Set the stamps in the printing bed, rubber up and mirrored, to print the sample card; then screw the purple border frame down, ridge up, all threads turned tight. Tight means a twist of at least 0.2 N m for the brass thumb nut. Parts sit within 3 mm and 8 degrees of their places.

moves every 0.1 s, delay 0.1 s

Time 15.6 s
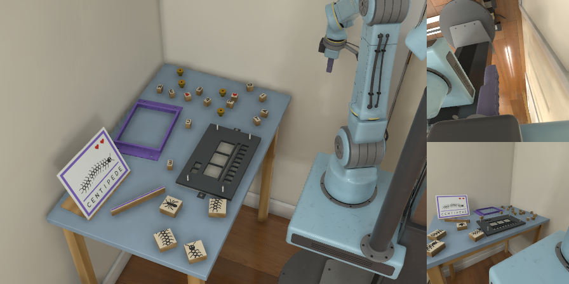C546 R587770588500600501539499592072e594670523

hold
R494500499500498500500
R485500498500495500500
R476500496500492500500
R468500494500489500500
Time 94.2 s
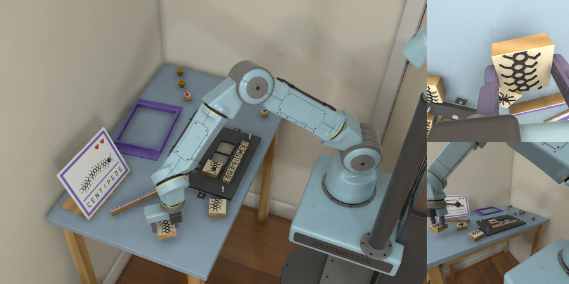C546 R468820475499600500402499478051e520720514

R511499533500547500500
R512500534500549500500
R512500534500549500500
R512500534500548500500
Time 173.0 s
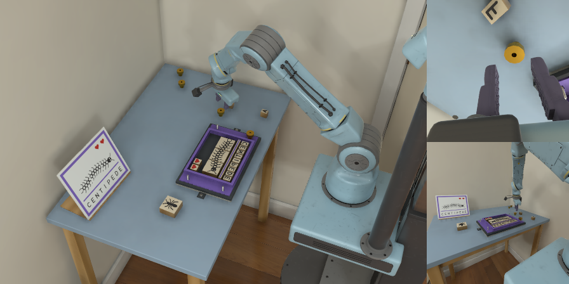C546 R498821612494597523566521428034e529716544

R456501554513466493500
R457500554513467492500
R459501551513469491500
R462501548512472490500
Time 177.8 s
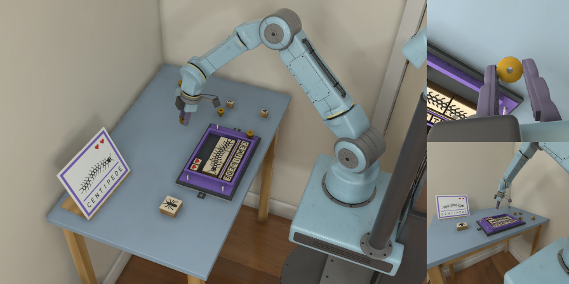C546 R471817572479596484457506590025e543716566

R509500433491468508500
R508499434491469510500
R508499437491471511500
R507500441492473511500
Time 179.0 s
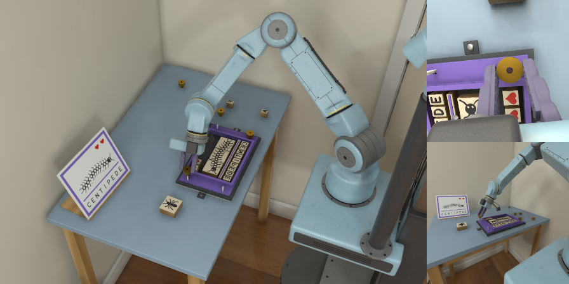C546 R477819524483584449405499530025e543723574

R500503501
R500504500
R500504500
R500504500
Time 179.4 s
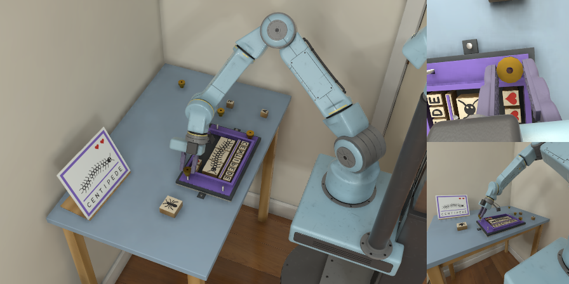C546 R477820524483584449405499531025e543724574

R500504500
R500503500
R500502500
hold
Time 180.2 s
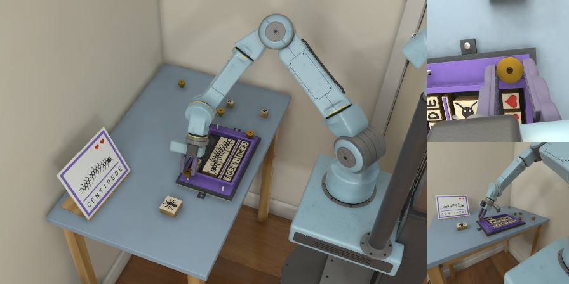C546 R477823524483584449405499531025e542725575

R500508500
hold
hold
R500500500501500500500
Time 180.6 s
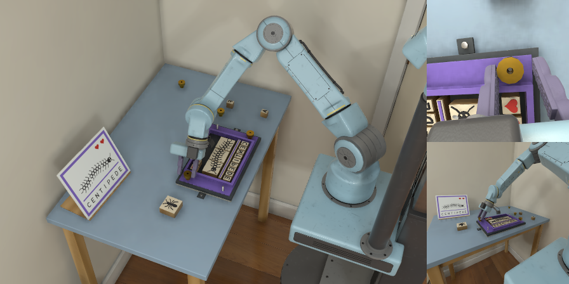C546 R478825524484584449405499530035e541727575

R502500500502497500500
R503499500504492499500
R503499502509484498500
R501499503513477498500
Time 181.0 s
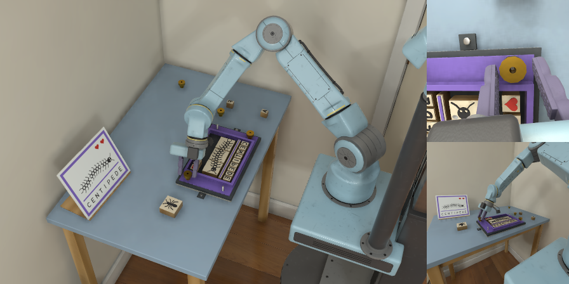C546 R478825524489587452402499522035e540726574

R500500504516471500500
R500500506518467501500
R499500506519465503500
R498499506518466505500
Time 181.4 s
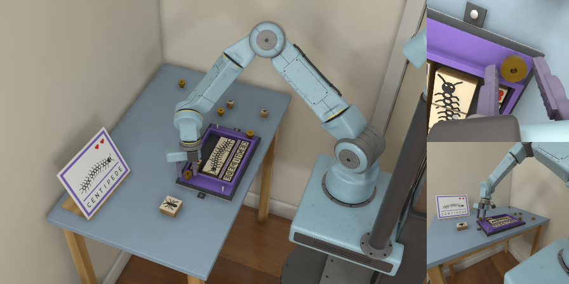C546 R479825526505596474403499477035e534722563

R498499505515469507500
R498499504512474507500
R498500502509481506500
R498500500505489504500
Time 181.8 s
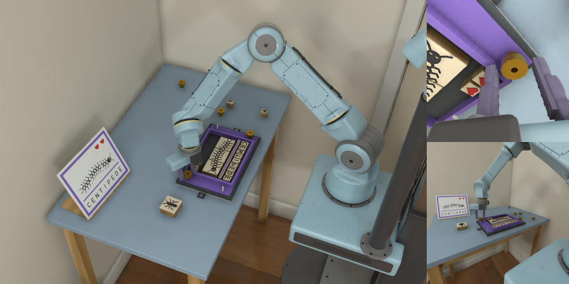C546 R478825528502600497421499438035e532718552

R498500499502495502500
R498501499501498500465
hold
hold
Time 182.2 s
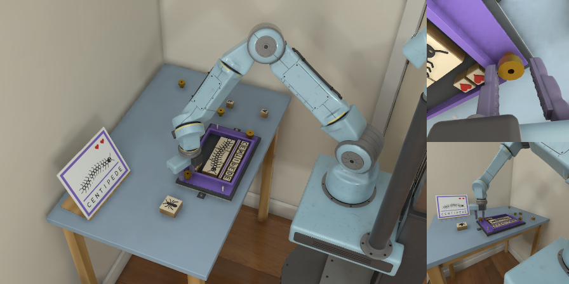C546 R477825528499600500427500432028e531717550

hold
R501500500500504500500
R502500498500523500500
R503501496500542500500
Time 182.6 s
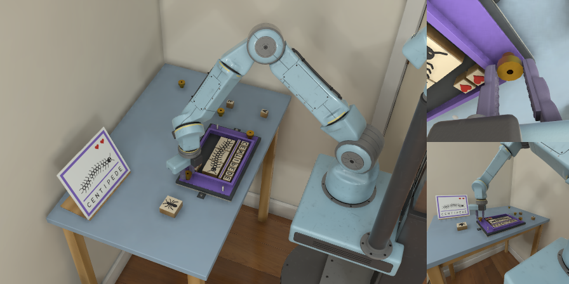C546 R477825527499600500422500437025e531717549

R502501495500552500500
R501501494500555500500
R499501494500555501500
R498501494500557501500
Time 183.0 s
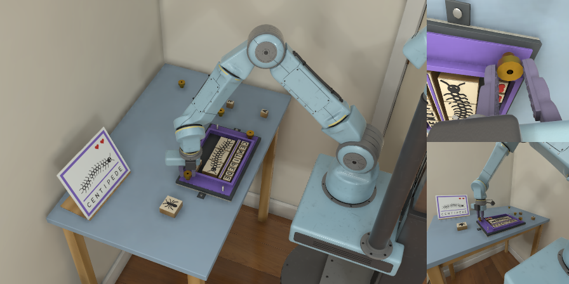C546 R478825525500600500400500509025e530714542

R496501495500559500500
R495501496501558500500
R493501497501558500500
R492500499501558501500
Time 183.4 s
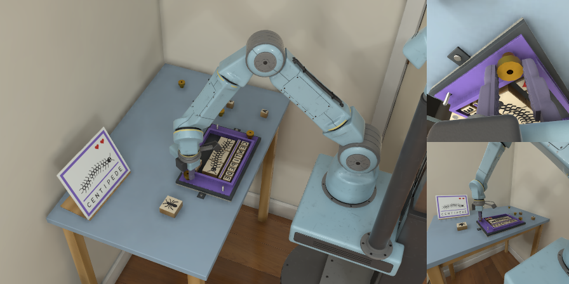C546 R477825523500600500443500582025e529712531

R492500500501559501500
R491500502501558501500
R492500504501557501500
R492500505501558501500
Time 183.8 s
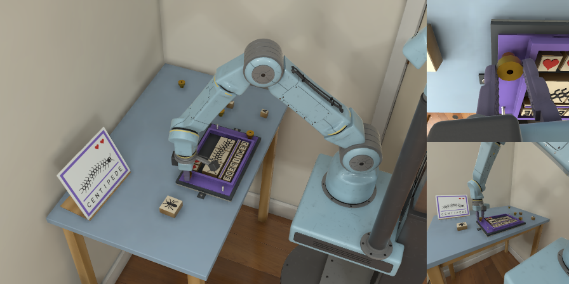C546 R474825522500600499526501597025e527712522

R493500507501559501500
R494500508501558501500
R495500509501558500500
R497500510501559500500
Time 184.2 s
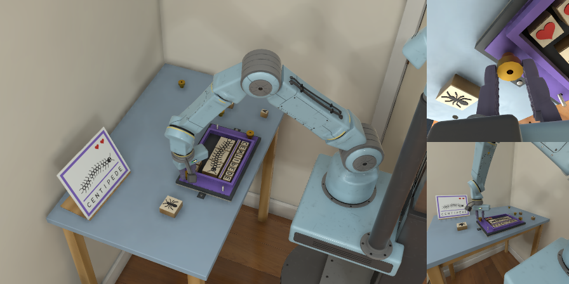C546 R472826523499600499591501542025e525714513

R499500511501559501500
R500500510501558500500
R502499510501557500500
R503499509501558500500
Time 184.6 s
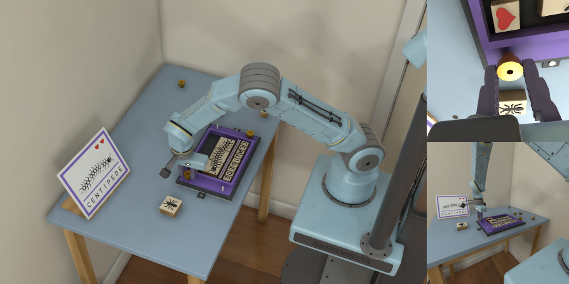C546 R472826526500600499590500457025e524716504

R505499508501558500500
R505499507501557500500
R504499506501540500500
R502499504501518500500
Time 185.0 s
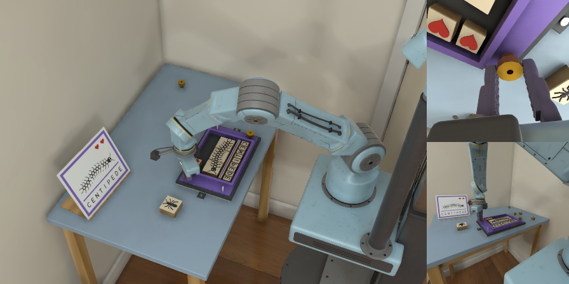C546 R473826528500600499529499404025e523720494

hold
hold
R500499503501499500510
hold
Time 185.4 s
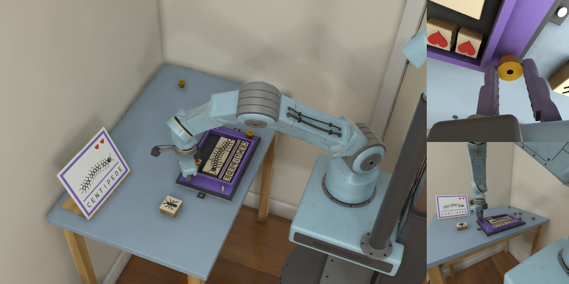C546 R474826528499600499521499402026e522721492

hold
R500500500500500500500
R500500500500498500500
R499500501500493500500
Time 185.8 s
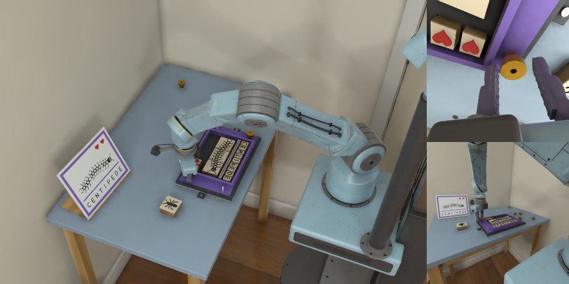C546 R474826529499600500522500402035e522721492

R497500501500485500500
R496500500500471500500
R495500498500457500500
R494500496500450500500
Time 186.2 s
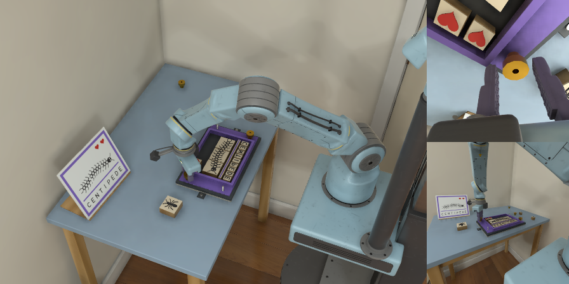C546 R472826529499600500552501415035e523719495

R494500494500447499500
R496500493500446499500
R498501493500446500500
R500500492500445500500
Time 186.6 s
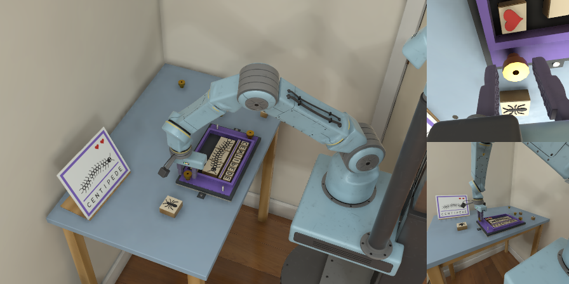C546 R470826526499600500597501478035e523717504

R501500492500446500500
R502500492500446499500
R504500493500446499500
R506500494500447500500
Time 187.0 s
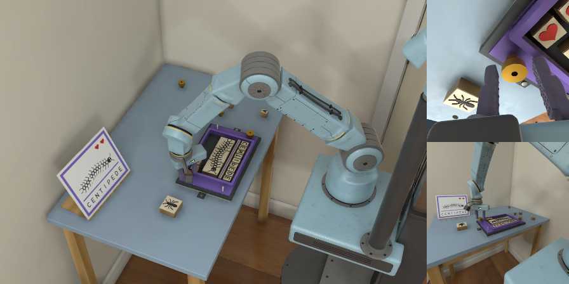C546 R471825523499600500583500556035e525714511

R507500496500446500500
R507500497500446500500
R507500497500446500500
R507500499500447500500
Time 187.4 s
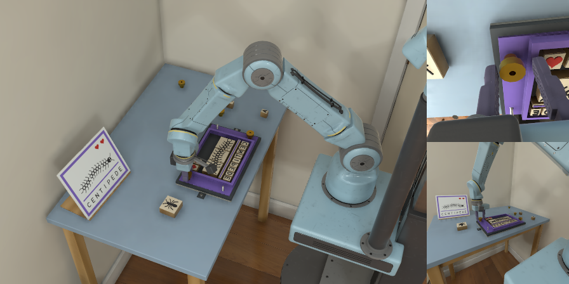C546 R474825521499600500517500599035e527712520

R508500501500445500500
R508500503500446499500
R507500505500446500500
R506500506500447500500
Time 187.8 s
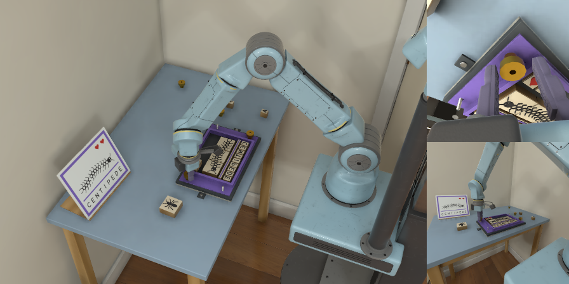C546 R477825522499600500439499580035e529712528

R505500506500446500500
R502500507500445500500
R501500508500445499500
R500500508500446499500
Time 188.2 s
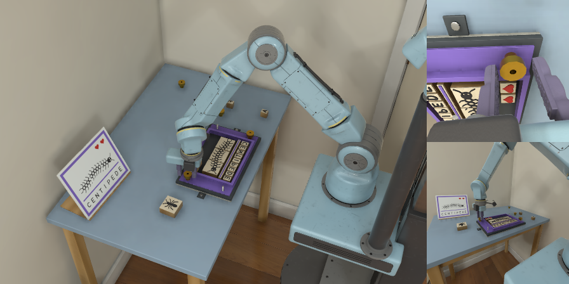C546 R478825525499600500401499511035e530713539

R498501507500448500500
R496500506499453500500
R496500503499463500500
R497500501500479500500
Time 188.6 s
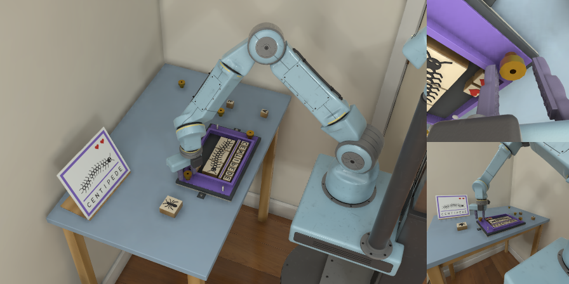C546 R477825528499600500419499441035e531716548

R498500499500494500464
hold
hold
hold
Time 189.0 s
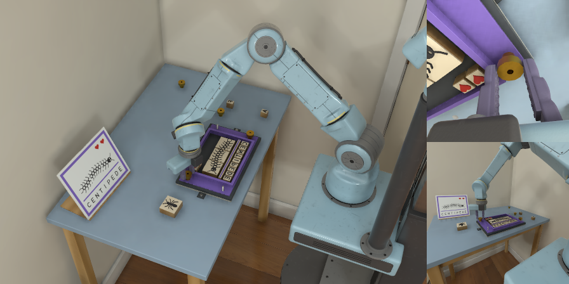C546 R477825528499600500426499432026e531717550

hold
hold
R500500499500507500500
R502501498500527500500
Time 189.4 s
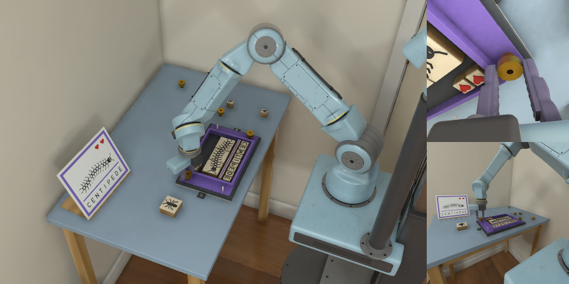C546 R477825527499600500426499433025e531717550

R502501496500545500500
R502501495500552500500
R500501494500554500500
R499501494500557500500
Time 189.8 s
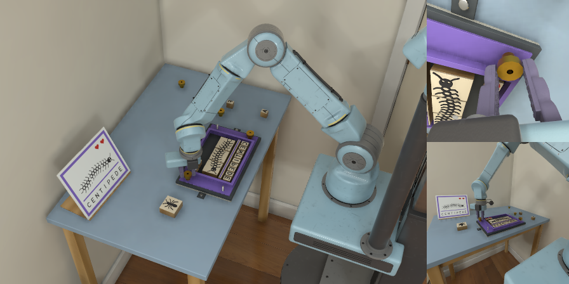C546 R478825526499600500400499493025e531714544

R497501494501557500500
R496501495501557500500
R495501496500558500500
R493501497500558501500
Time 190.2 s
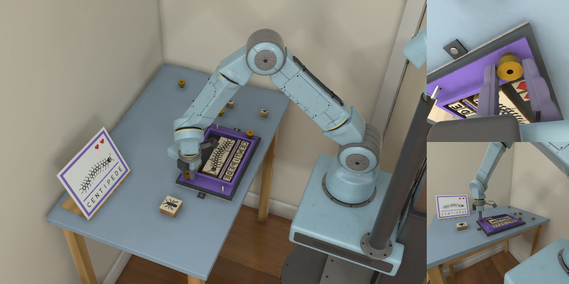C546 R477825523499600500429500571025e529712533

R493501498501558501500
R492501500500558500500
R492501501500559500500
R492501503501559501500
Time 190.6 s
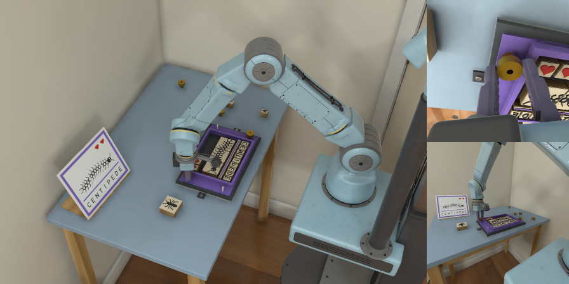C546 R475825522500600499509501600025e527712524

R493501505501558501500
R494501506501557500500
R495501507500558500500
R496501508500558501500
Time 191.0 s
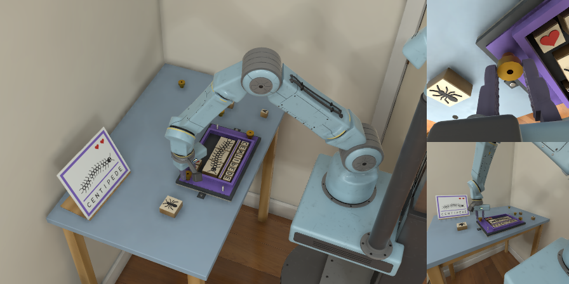C546 R472826523500600500582501557025e526713514

R497501509501558500500
R499500509501558500500
R500500509501558501500
R502500508501558501500
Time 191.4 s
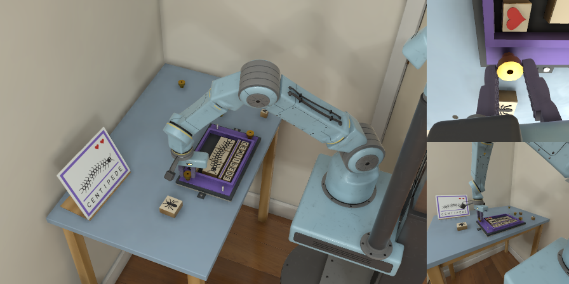C546 R472826525500600499596500473025e524716505

R503500507501557501500
R504500506501557501500
R505500505501555501500
R503500504501537501500
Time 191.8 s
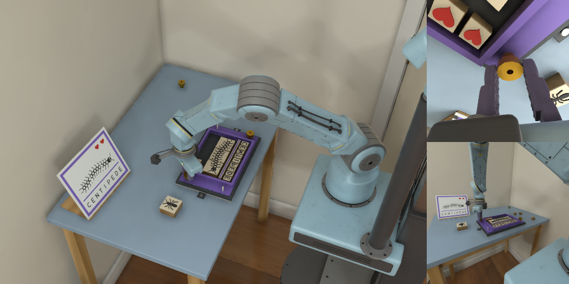C546 R473826528499600500543500410025e523719496

R501500503500514500500
R500500502
hold
R500500502501500500510
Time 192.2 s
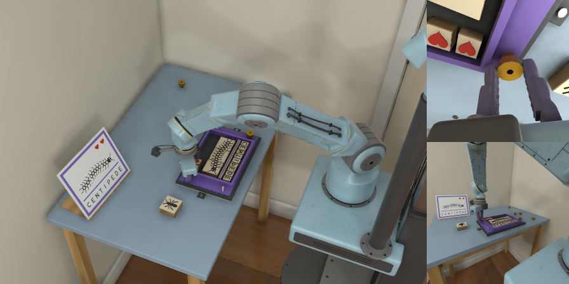C546 R474826528499600499521500402025e522721492

hold
R500500501500499500500
hold
R500500500500499500500
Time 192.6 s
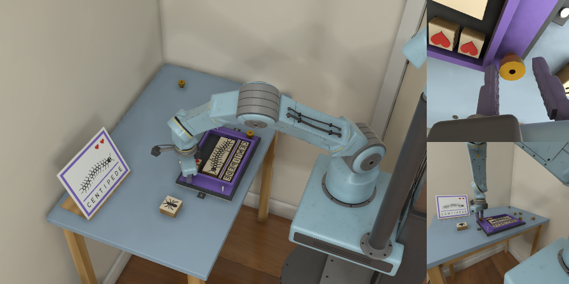C546 R474826528499600500521500402035e522721492

R499500501500495500500
R498500502500488500500
R496500501500475500500
R495501498500461500500
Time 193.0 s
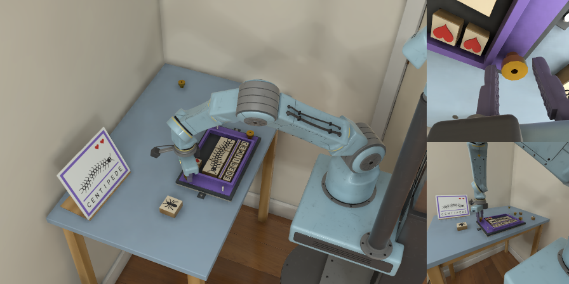C546 R473826529499600500534500406035e522720493

R494501496500452499500
R494500494500447499500
R496499493500447500500
R498500493500446500500
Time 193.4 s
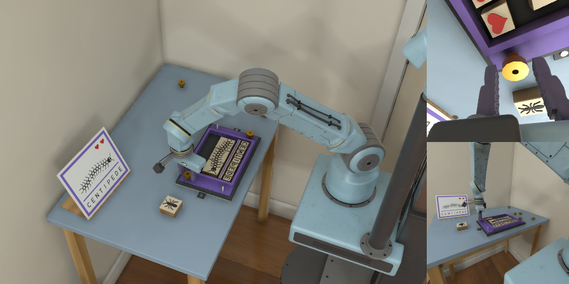C546 R471826527499600500588501453035e523718500

R499500493500446500500
R500500492500445500500
R502500492500446499500
R503500493500446499500
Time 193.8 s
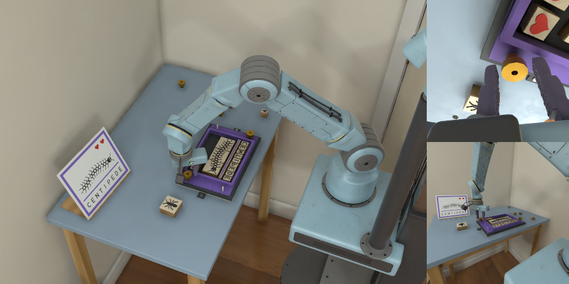C546 R471826524499600500595501532035e524715509

R505500494500447500500
R507500495500445500500
R507500496500446500500
R507500498500447500500
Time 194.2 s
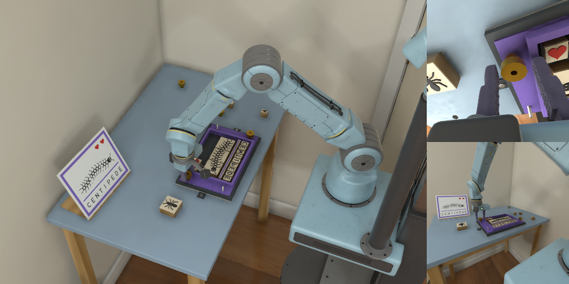C546 R473826521499600500541501591035e526713517

R508500500500446500500
R508500501500446499500
R508500502500446499500
R507500503500446500500
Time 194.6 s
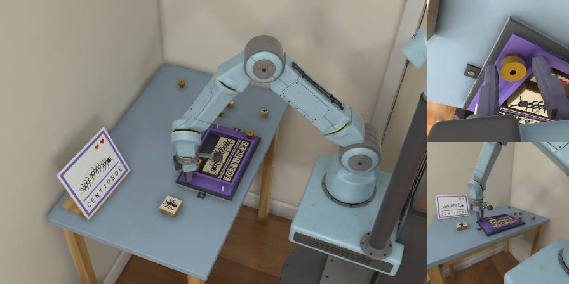C546 R476826521500600500462500593035e528712525

R506500505500446500500
R505500507500446500500
R503500507500446500500
R502500508500445500500
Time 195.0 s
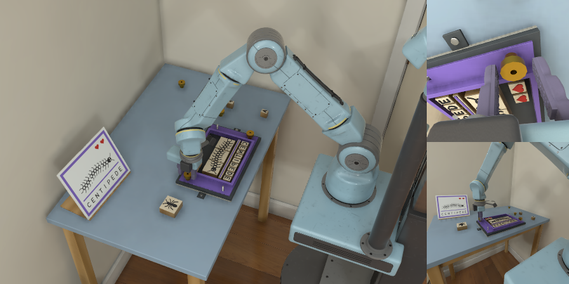C546 R478826524499600500407499537035e530712535

R500500508500445500500
R499500508499447500500
R497500506500452499500
R496500504500459500500
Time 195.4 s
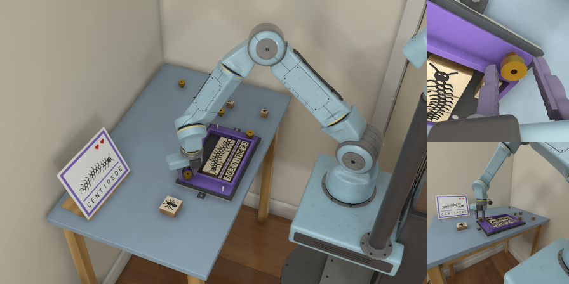C546 R478825527499600500409499458035e531715545

R496501501500475500500
R497500500500491500464
hold
hold
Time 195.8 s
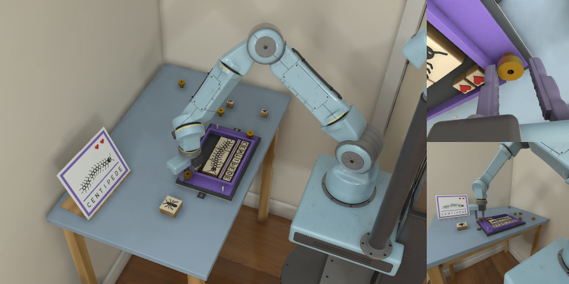C546 R477825528499600500427500432027e531717549

hold
R500500499500503500500
R501500498500520500500
R502501496500540500500
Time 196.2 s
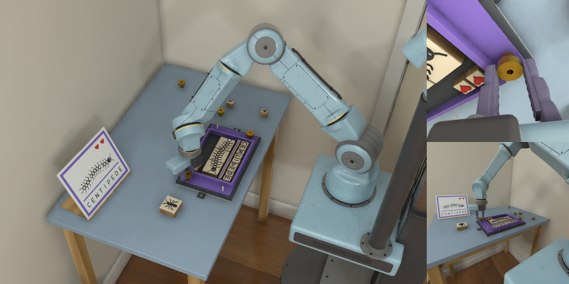C546 R477825527499600500423499436025e531717549

R502501494500552500500
R501501493500555500500
R499501493500556500500
R498501493500558501500
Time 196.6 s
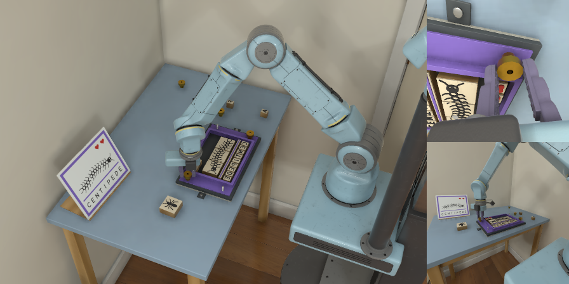C546 R478826525500600500400500507025e530714542

R496501494500558501500
R495501495500558501500
R494501496500559501500
R493501497500559500500
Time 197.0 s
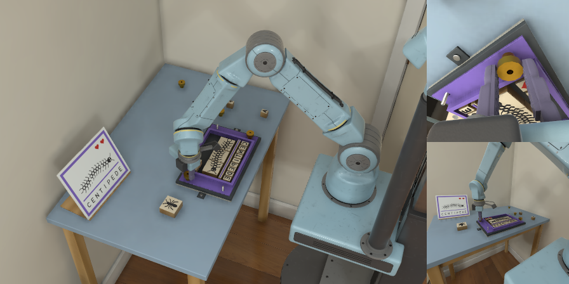C546 R477826523499600500441500581025e529712531

R492501499500558500500
R492501500500558500500
R492501502501558501500
R493501503501558501500
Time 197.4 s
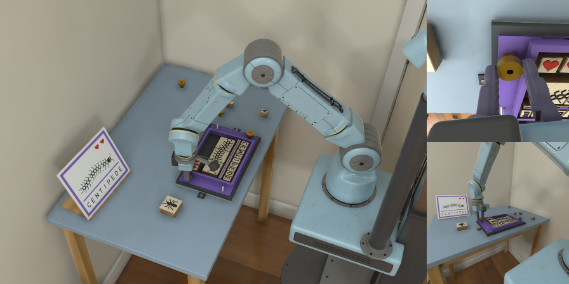C546 R474826522500600500524500597025e527712522

R493501505500559501500
R494501506500558500500
R496501507500558500500
R497501508500560501500
